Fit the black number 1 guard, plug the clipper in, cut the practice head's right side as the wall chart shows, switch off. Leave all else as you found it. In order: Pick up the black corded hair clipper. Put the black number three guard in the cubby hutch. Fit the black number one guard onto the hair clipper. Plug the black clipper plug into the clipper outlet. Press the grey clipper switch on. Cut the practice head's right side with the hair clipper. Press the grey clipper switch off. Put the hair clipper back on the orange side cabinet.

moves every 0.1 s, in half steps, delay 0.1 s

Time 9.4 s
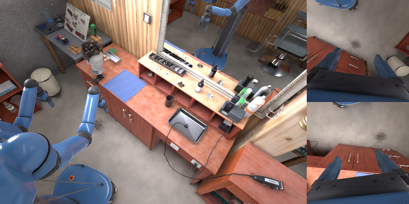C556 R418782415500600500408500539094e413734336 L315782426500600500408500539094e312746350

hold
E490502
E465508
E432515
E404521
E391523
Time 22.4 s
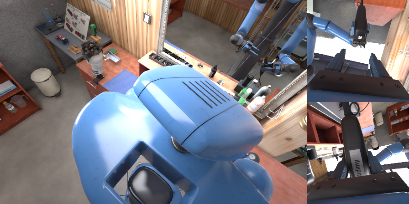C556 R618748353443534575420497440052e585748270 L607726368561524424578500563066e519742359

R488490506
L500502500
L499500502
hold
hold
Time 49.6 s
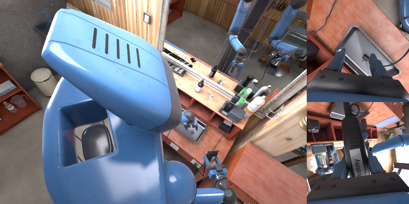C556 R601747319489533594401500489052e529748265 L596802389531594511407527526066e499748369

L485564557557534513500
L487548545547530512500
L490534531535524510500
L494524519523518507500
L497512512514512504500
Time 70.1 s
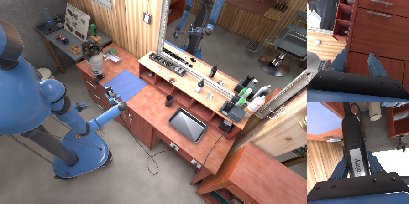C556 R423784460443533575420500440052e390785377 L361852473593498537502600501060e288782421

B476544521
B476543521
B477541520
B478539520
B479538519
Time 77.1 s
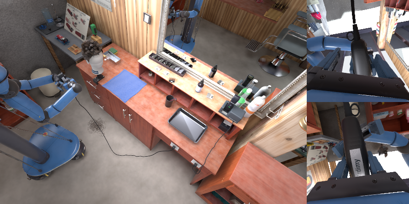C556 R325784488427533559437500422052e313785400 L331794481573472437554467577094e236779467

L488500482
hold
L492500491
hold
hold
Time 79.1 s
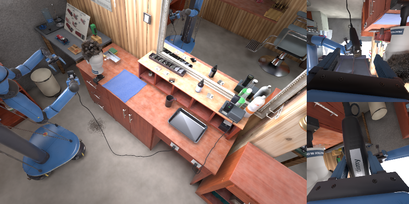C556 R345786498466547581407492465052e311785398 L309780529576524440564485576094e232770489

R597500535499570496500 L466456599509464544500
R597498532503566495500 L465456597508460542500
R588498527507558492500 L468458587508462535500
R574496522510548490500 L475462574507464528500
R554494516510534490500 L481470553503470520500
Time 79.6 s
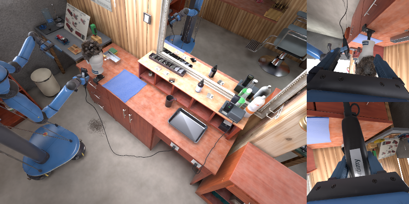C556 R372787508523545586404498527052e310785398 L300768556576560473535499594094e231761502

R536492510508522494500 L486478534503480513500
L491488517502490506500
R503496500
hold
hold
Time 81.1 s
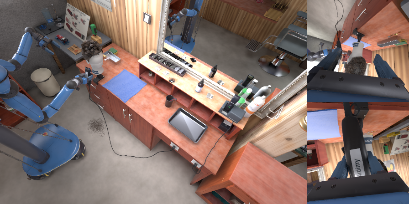C556 R377787509533542585407499536052e311785398 L298765561574564481525500597094e231759503

R517490537502500499500
R518488545 L500500500
R517490543
R514488537
R511488527
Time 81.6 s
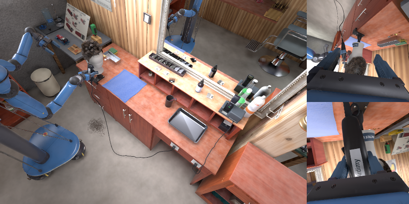C556 R381785520533541585407499536052e317784408 L298765561574564481525500597094e231759503

R507490518
R504492512
hold
hold
R501496502
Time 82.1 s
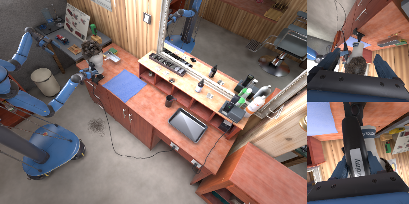C556 R382784523533540585407499536052e319783410 L298765561574564481525500597094e231760503

hold
hold
hold
hold
hold
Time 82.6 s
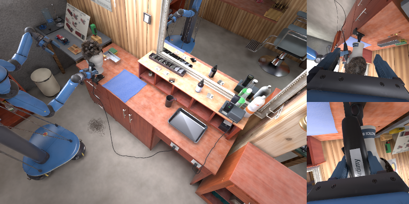C556 R382784523533540585407499536052e319783410 L298765561574564481525500597094e231759503

R503490495490502498500
R506482488482504494500
R504478486480504491500
R506476488480502488500
R506476488479502486500
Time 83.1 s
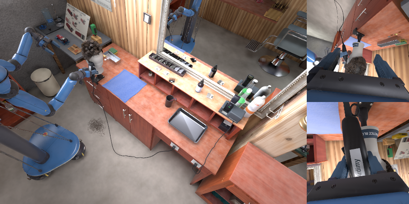C556 R383781520537548580408509537052e320783412 L298765561574564481525500597094e231759503

R506476488478502485500
R505476491478502485500
R502476490479502486500
R495474494482502494500
R488478497484502505500
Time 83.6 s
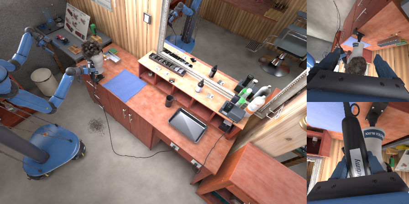C556 R384775517545557569411528535052e321782417 L298765561574564481525500597094e231759503

R486480498486502511500
R484480500487502513500
R484478503490500513500
R484478505494500515500
R485478507498500517500
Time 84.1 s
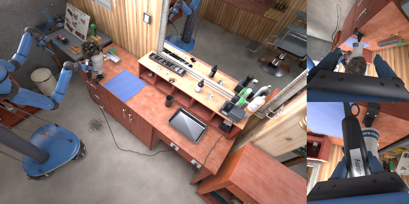C556 R380770516538568563408520534052e326778425 L298765561574564481525499597094e231759503

R486480511503498516500
R488480514510498512500
R490480516514500512500
R492478512509500511500
R496474508501500507500
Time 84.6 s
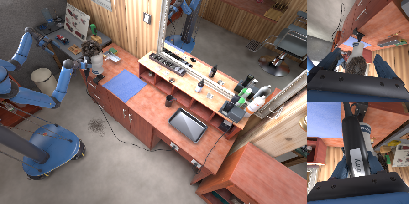C556 R377765519530567568406507534052e327777426 L298764561574564481525499597094e231759503

R498474504493500503500
R498476501490498503500
R497476497491498502500
R494476489496500501500
R487478477498502501500
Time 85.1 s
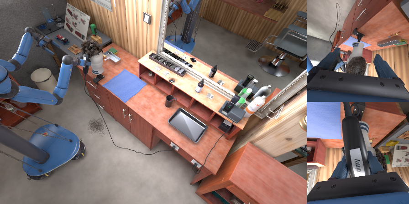C556 R376759519527571565406506533052e331774432 L298765561574564481525500597094e231759503

R479486471500506503500
R467522478495516507500
R460560491493526511500
R459574500492530512500
R464570503493528511500
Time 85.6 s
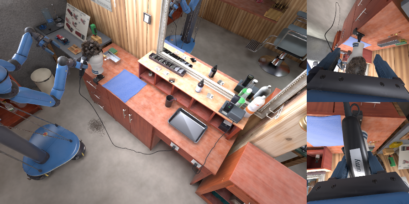C556 R368768515533576556413501549052e323777428 L298765561574564481525500597094e231759503

R486544514496518508500
R505522522
R512506518
R509502511500500500500
R508494509506500495500
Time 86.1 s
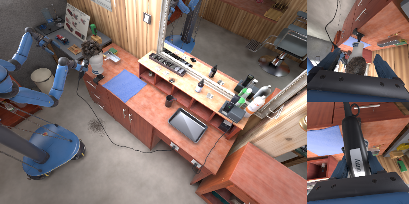C556 R367776519534578552417499556052e322777429 L298765561574564481525500597094e231759503

R506490511511500491500
R507486512512500490500
R510482512514500489500
R506476508
R503472503
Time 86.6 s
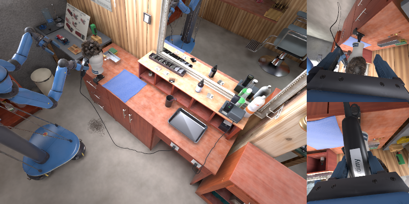C556 R369773521541569560417500556052e321779426 L298765561574564481525500597094e231759503

R501472502496500501500
R503474503
R503474507503498497500
R506476511509498492500
R506478508
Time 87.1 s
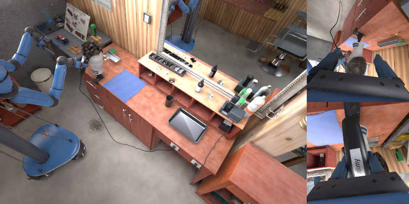C556 R370766523542566562417501556052e322777429 L298765561574564481525500597094e231759503

R504474505498500501500
R501472502492500506500
R500474500489500506500
R496476495
R492476491
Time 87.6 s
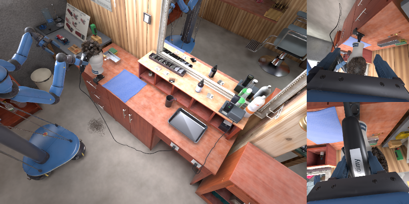C556 R370760523541570558417502556052e324774435 L298765561574564481525500597094e231759503

R482478481498500501500
R473488476498504501500
R465526485497514505500
R462564500495522507500
R462578510494522505500
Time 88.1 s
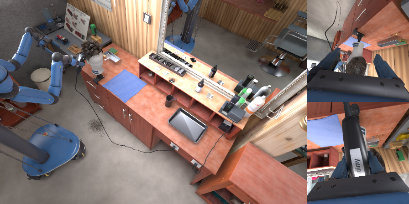C556 R363764520544573553423501564052e320776433 L298765561574564481525500597094e231759503

R469572512494520505500
R490546516497514505500
R511520520
R517504515
R512500508
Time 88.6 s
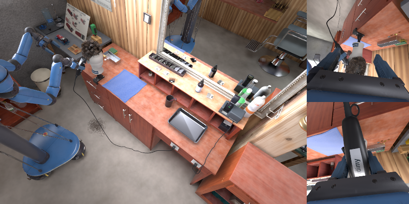C556 R361776524547576546430500571052e317776433 L298765561574564481525500597094e231759503

R504496505500500500500
hold
hold
hold
hold
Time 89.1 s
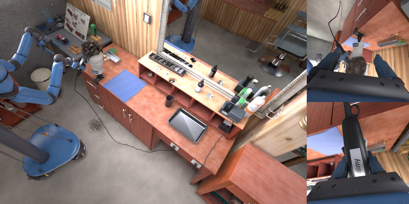C556 R362776525547575546430500571052e318776433 L298765561574564481525500597094e231759503

hold
hold
hold
R505494506508500494500
R510488510513498487500
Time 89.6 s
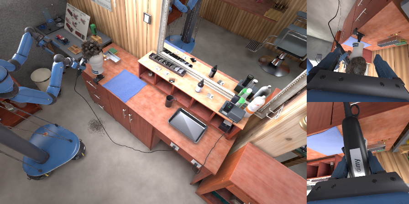C556 R362776525547575546430500571052e318776434 L298765561574564481525500597094e231759503

R510480510511498488500
R505476506506500495500
R501474504501502502500
R498474501498500507500
R497474500496500508500
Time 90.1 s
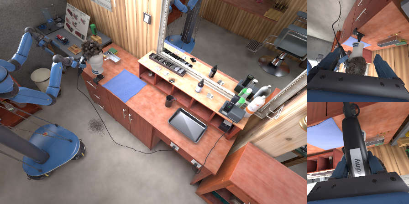C556 R364771527552568552430499571052e317777432 L298765561574564481525500597094e231759503

R501474502
R504476505503502497500
R508476507508502494500
R505476506
R504476505501502502500
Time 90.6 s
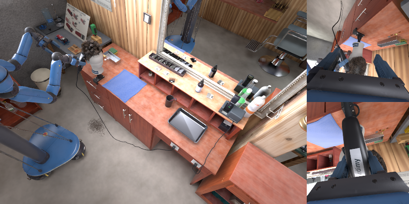C556 R364765528552567553430498572052e318775436 L298765561574564481525500597094e231759503

R501474502495502507500
R499476498492500509500
R495476497495500507500
R488476492
R480482488504502499500
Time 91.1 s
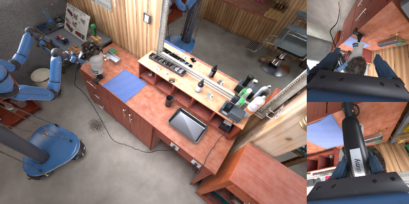C556 R364759528550571550431497572052e320772441 L298765561574564481525500597094e231759503

R475498492512506496500
R482534512522512490500
R490570536532518485500
R495588548535520482500
R495588548535520482500
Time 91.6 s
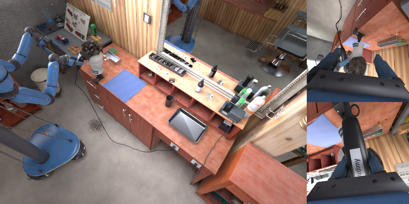C556 R360771533563553556440487579052e313778431 L298765561574564481525500597094e231759503

R494584543535518482500
R494574538532516485500
R507542531521510491500
R522510524512504496500
R522494515
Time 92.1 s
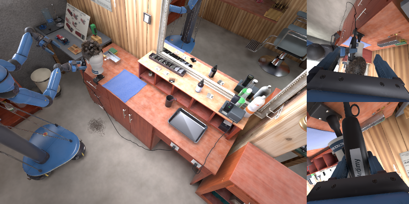C556 R362786543575532558448475582052e311778430 L298765561574564481525500597094e231759503

R515492506
R504492499498498501500
R498492494498496504500
R497490490495496507500
R497488487491496505500
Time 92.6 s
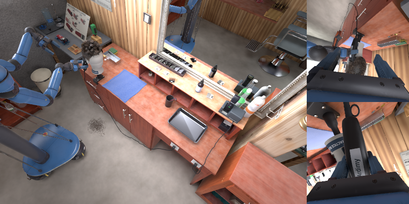C556 R363785544573534559447475581052e311778431 L298765561574564481525500597094e231760503

R497486484487496506500
R497486480481496505500
R498484478480498503500
R498482478480500503500
R498480481481500505500
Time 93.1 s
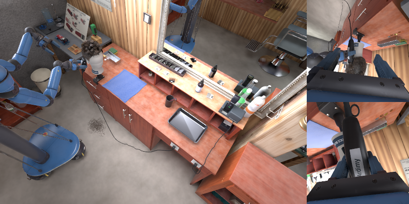C556 R362782538570547554445487583052e312778431 L298765561574564481525500597094e231759503

R496480483482498507500
R496478485483498508500
R494476487485498510500
R494476489485500510500
R494478489486500511500
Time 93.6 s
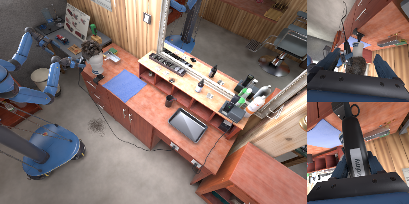C556 R361776534566559547445496583052e313776435 L298765561574564481525500597094e231759503

R494476492489500512500
R493476495490500513500
R493474495492500512500
R495474497494500512500
R497474500496500508500
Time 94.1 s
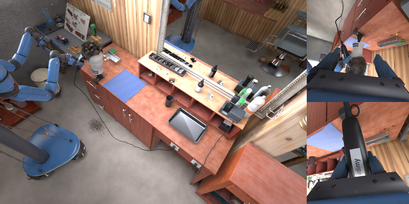C556 R359771533559570542445497583052e314772442 L298765561574564481525500597094e231759503

R501474502498502504500
R505474503502502496500
R508476504505502491500
R507476502503502495500
R504474502498502501500
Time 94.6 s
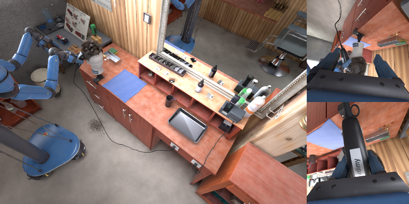C556 R360765534561567542446497584052e315770444 L298765561574564481525500597094e231759503

R501474502495502507500
R499476498495502509500
R495476497496502508500
R488478492
R480478488500502497500
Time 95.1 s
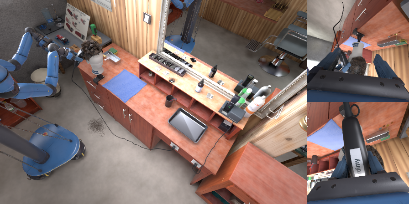C556 R359759533558572538447497585052e316767449 L298765561574564481525500597094e231759503

R476488486502502493500
R492526496505506483500
R512566508506512472500
R521586514507514467500
R522588515508512465500
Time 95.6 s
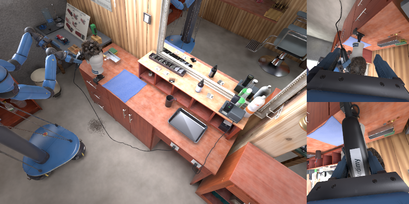C556 R359767533571560536453502588052e312770444 L298765561574564481525500597094e231759503

R522588515508512465500
R518586513508512465500
R517580512508512465500
R520570512507512471500
R526536513503506482500
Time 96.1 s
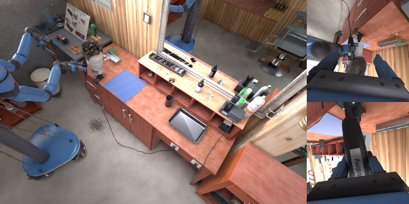C556 R365790537590531529466509594052e309774439 L298765561574564481525500597094e231759503

R527504512501502492500
R523490507
R515490503
hold
hold
